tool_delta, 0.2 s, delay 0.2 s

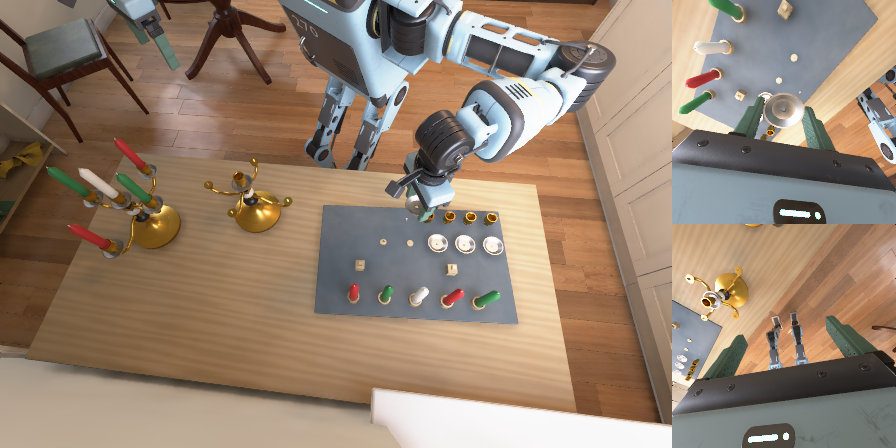R -391 433 613, 0 100 0, -72 0 69, 110. L 163 606 325, 0 100 -2, -31 2 95, 53. Base. Camera 837, -2 91 42, 100 3 0

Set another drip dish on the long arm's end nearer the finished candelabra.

R500500500 L580544467500499470496 B500500500
